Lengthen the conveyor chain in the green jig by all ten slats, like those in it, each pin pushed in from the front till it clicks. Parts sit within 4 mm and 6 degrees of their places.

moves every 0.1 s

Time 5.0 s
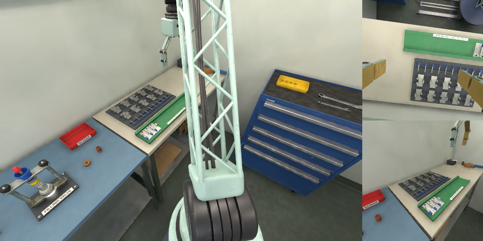C544 R489603491500600500442500418176e505474383

R500500500500500500460
R493504498500497500460
R483510494500492500460
R467518489500485500500
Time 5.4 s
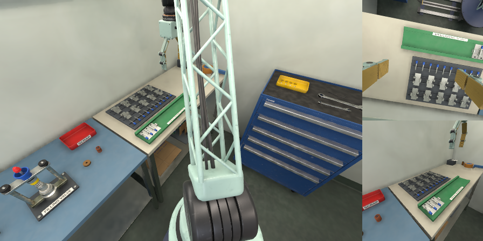C544 R485606489500600500449500414159e504475383

R453526485500480500460
R444531482500477500460
R443532481500476500460
R443531480500476501460
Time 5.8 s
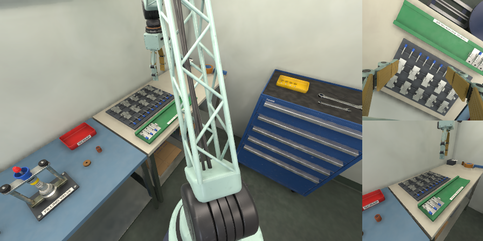C544 R461619482501600500482500402119e492477383

R443532480500476501460
R443532481500476501460
R443531481500477501460
R443531481500477502472
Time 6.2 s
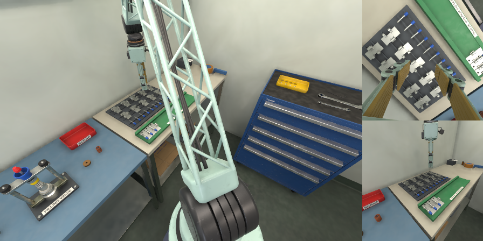C544 R436633473502600500518499402061e477482383

R442531481500476502500
R443531481500476502500
R442533481500476502500
R443532482500476502500
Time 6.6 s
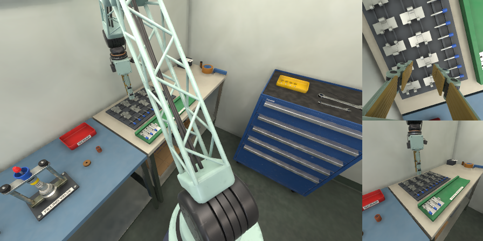C544 R412647464501600500552499414055e461490384

R443531482500477502500
R445531482500477502500
R448529483500477502500
R459523486500481502500
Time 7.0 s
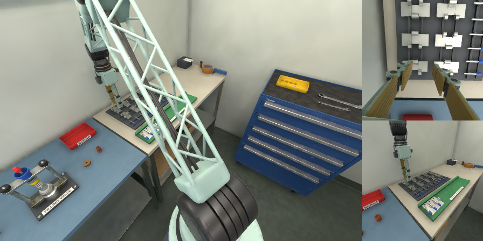C544 R389660457502600499578498437055e445500384

R472515491500488502500
R486507496501495502500
R495503499
R500500500500500502500
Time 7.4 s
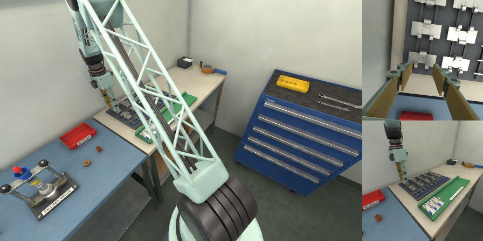C544 R383663455501600500582499443055e439504383

hold
hold
R499501501
R499505502
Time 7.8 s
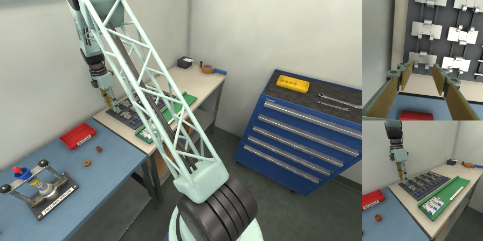C544 R383663455500600500582500443055e440503383

R499510504
R500512503
R500511501500499500494
R500507500
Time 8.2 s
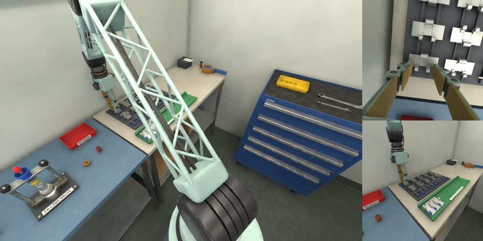C544 R383668456500600500583500444051e439507385

R500505500500500500460
R500502500500500500460
R500501500500500500460
R500501500500500500490
R500499500500500500490
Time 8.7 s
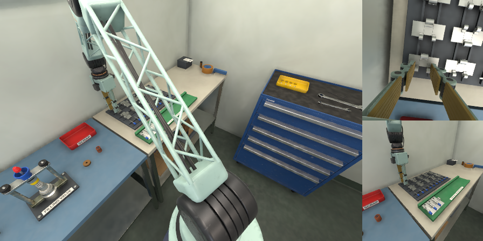C544 R383668456500600500583500444041e438507386

R501489500500500500490
R505478498
R519478492
R535487486
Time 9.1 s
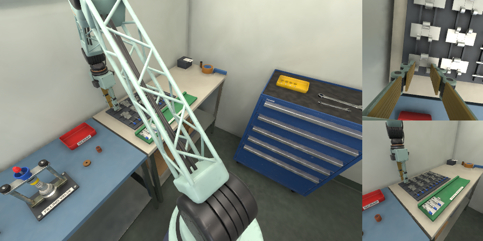C544 R386662455500600500583500444041e442501383

R551495480
R560498476
R564500475
R564501475
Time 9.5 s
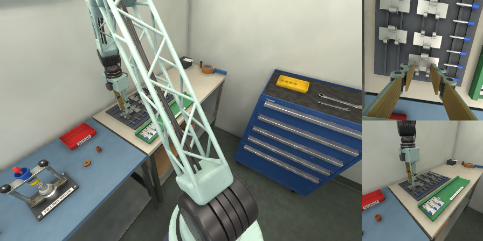C544 R410661445498600501583502444041e455488379

R564500475
R564501475
R565501474
R564501475
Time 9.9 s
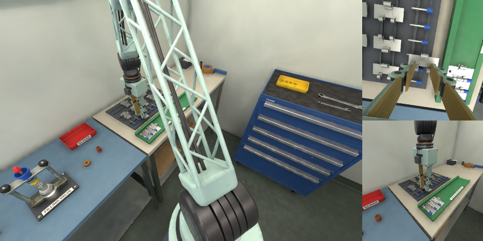C544 R438661434498600501583502444041e470478376

R560501477
R554501479
R540501484
R525501490
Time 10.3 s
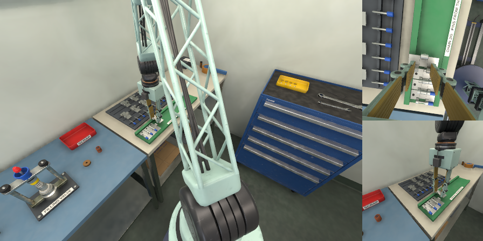C544 R461662425498600501583502444041e483473374

R511501496
hold
hold
R500500501
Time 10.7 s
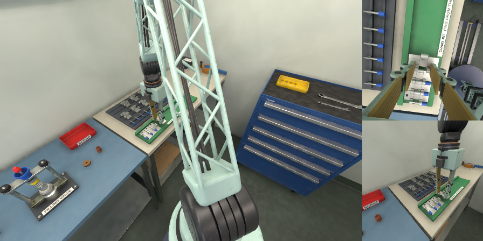C544 R464662424500600499583499444041e484472374

hold
hold
R500507502
R500514503
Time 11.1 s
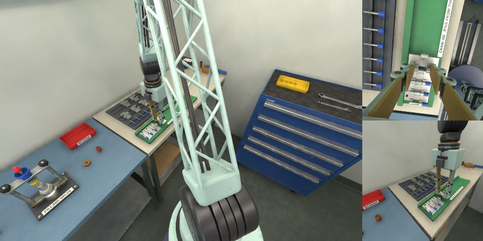C544 R464663425500600500583500444041e483473375

R498515504
R496509501501500500500
R494505497
R494504494
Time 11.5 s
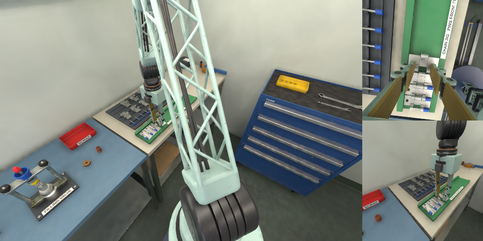C544 R463668425500600500583500444041e481476378

R494503493
R495502494
R497501497
R498501499
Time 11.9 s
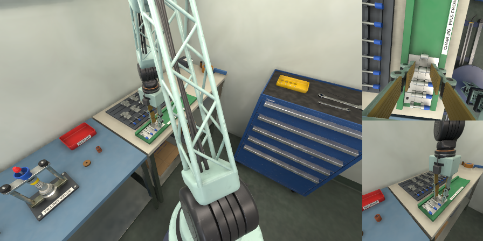C544 R461669422501600500583500444041e479476378

hold
hold
R499501500500499501510
R499501501500499501505
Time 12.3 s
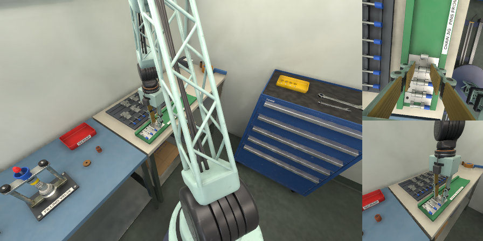C544 R461669422500600500583500444042e480476378

R500501501500500500500
hold
hold
hold
R500500500500500500504
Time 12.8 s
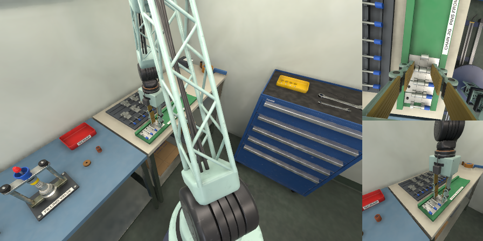C544 R461669423500600500583500444047e480477378

hold
hold
hold
R499494500
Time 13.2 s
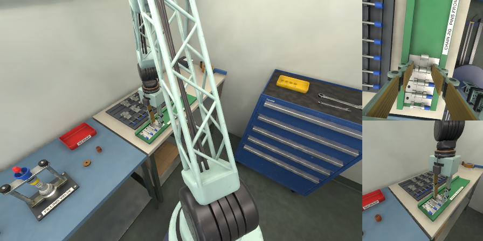C544 R461669422500600500583500444051e480476378

R499483499500501500500
R493480499500510500475
R484487500500524500500
R476497501500533500500
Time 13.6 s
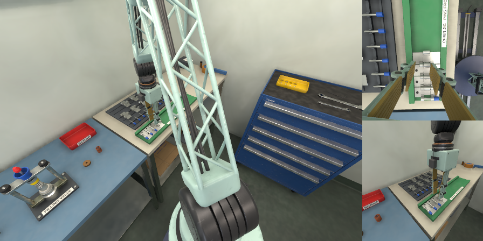C544 R457662422500600500567500426034e480473373

R474501501500536500500
R473502501500536501500
R473504501500536501500
R474504501500537501500
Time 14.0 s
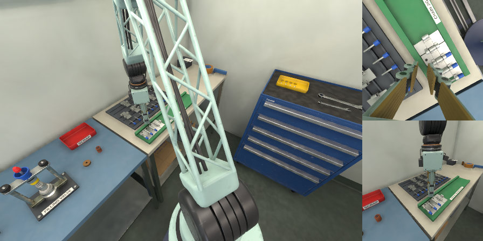C544 R445663423501600500519500402026e472475372

R473504500500537501500
R474503500500536501500
R473503501500536501500
R475504501500533501500
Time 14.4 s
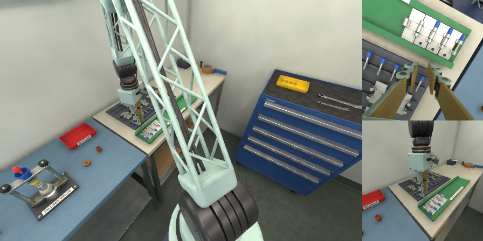C544 R433665423501600500465500406026e465478372

R477504501500529501500
R485502500500519501500
R493501500500508501500
R499500500
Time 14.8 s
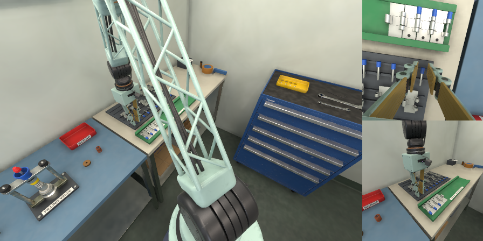C544 R428666423501600500444500417026e461480372

hold
hold
R499505500
R499513500
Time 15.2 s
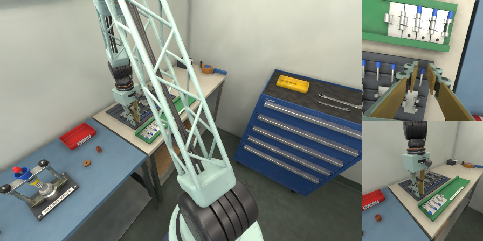C544 R428667423500600500444500417026e461480373

R499516500
R500511499
R500505500
hold
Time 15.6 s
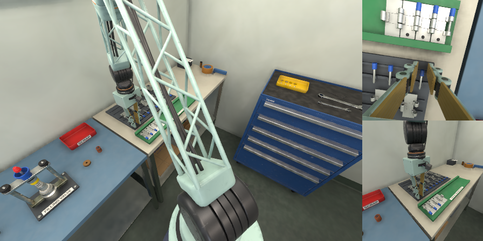C544 R428671423500600500444500417026e459483375

R499503500500500500490
R499503500500500500490
R499503501500500500490
R500503501500500500479
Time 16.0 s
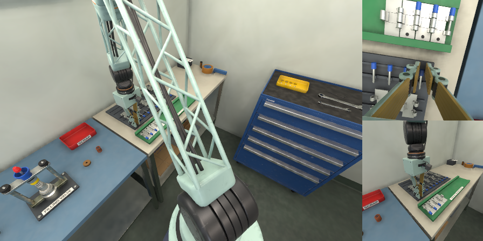C544 R428671423500600500444500417013e459483375

hold
hold
hold
hold
R501492500
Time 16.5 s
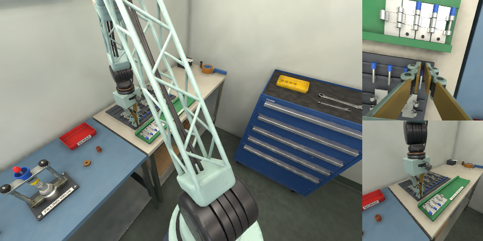C544 R428671423500600500444500417010e459483375

R504482499
R515479495
R529485492
R544494488
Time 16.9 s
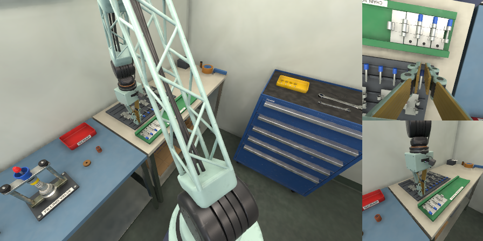C544 R434664421500600500444500417010e465477371

R554497485
R558500484
R558500483
R556500484
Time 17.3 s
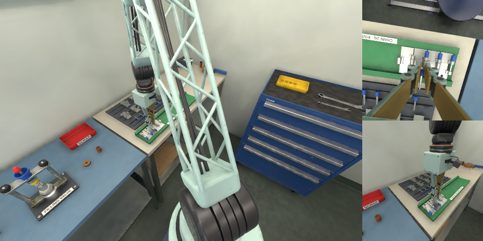C544 R458663415498600501444499417010e480471370

R555500484
R545504486499501498500
R533510490
R518515495
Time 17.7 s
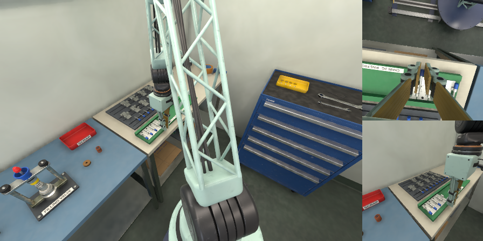C544 R477665409498600500444499417010e491469372

R506516498
R500511500
hold
hold
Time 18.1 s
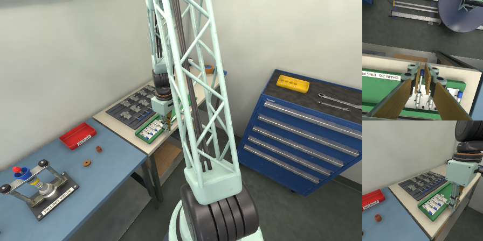C544 R479670409500600500444500417010e490472376

R500499500
hold
R497500502
R493500503
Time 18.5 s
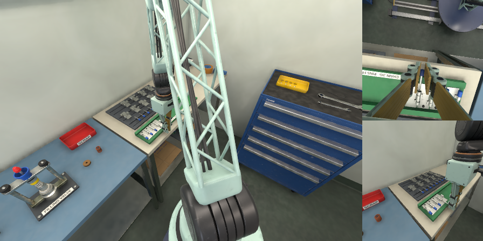C544 R478670409500600500444500417010e490472376

R491500505
R491500505
R491500505
R492500505
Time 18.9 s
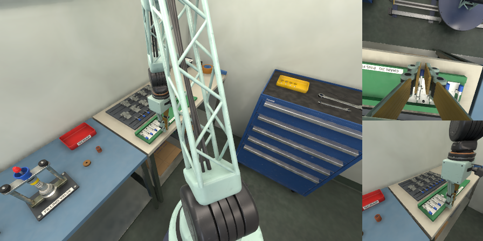C544 R474669411500600500444500417010e487473376

R495500504
hold
hold
hold
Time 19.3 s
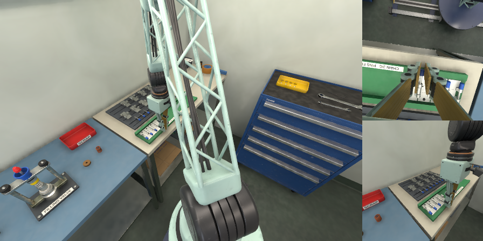C544 R474670412500600500444500417010e486473376

R495500504
R489500508
R486500510500499500500
R487500510501498500500
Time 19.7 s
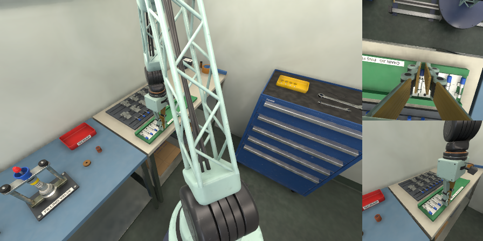C544 R470670415500600499444500417010e484474377

R491500507
R495500503
hold
hold
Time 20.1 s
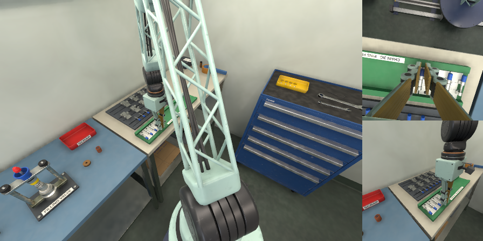C544 R468670416501600500445500417010e483475377

R499500502
R499500501500499501513
hold
hold
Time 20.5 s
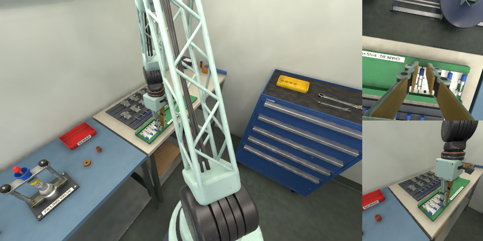C544 R468670416500600500445500416023e483475377

hold
R500499500
R499489501
R496480502500497500532
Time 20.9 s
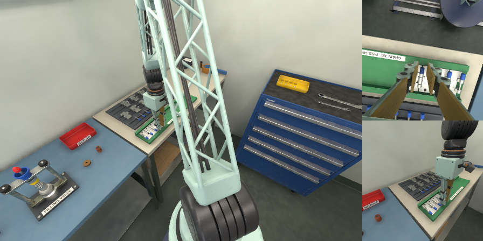C544 R468667416500600500446500416023e484473376

R484480507500485500500
R469489513500473500500
R453497519500465499500
R443500523500462500500
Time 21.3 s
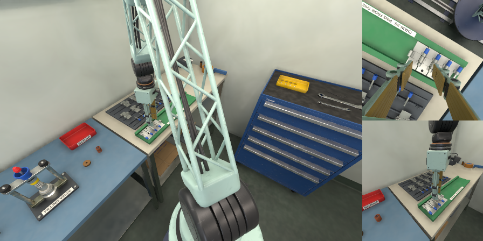C544 R453662422501600500485500401055e478473372

R438502525500461500500
R438502525500461501500
R437502525501462502500
R438502525501462502500
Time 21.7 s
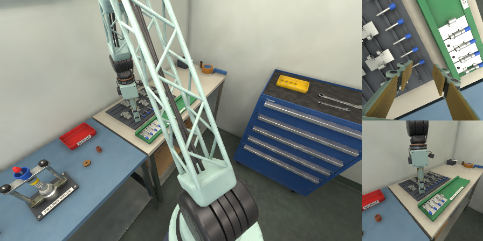C544 R426663433502600499541499409055e463481375

R440502523501462502500
R446502521501463502500
R461502516501470503500
R475502510501480503500
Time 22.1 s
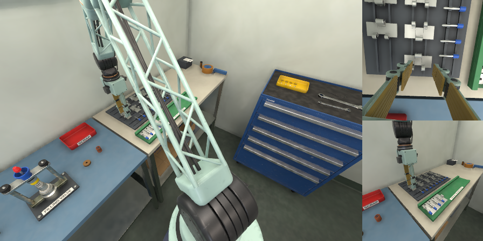C544 R406663441502600499579498439055e451490378

R489501505501490503500
hold
hold
hold
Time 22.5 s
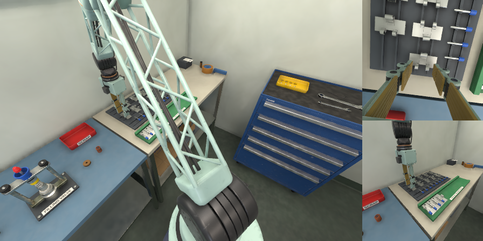C544 R404663441500600500583500444055e450491378

R499509500
R499516500500500500494
R499515500
R500506500500500500460
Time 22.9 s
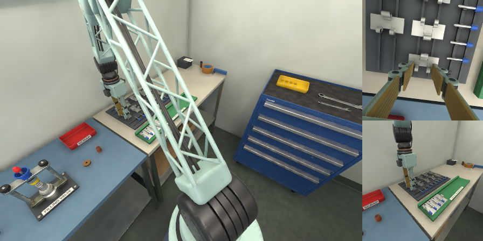C544 R404668441500600500583499444046e448494380

R500500501501500501460
R500501501501500500460
R500501500500500500490
R500499500500500500490
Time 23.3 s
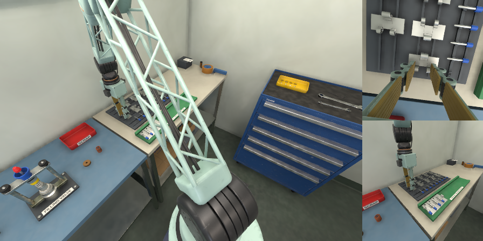C544 R404668442500600500583500444041e449493380

R501490500500500500490
R503480499
R516479497
R532486495
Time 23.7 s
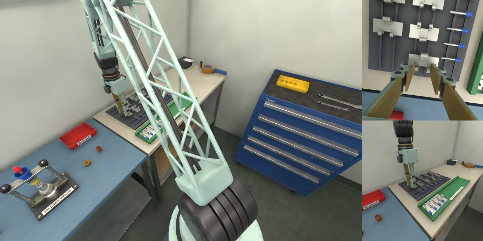C544 R409662441500600501583500444041e452489377

R549494494
R559498492
R563502492
R564502492
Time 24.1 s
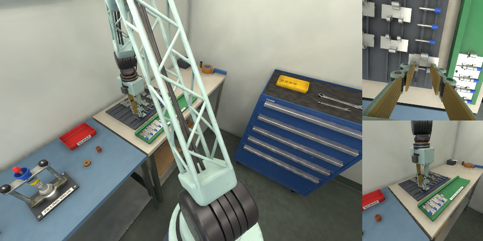C544 R434661438498600501583502444041e466481377

R564501491
R564501491
R559501492
R552502493
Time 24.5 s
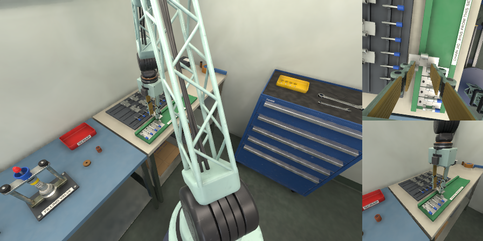C544 R460662434498600501583502444041e481476378

R538501495
R524500497
R511500498
hold
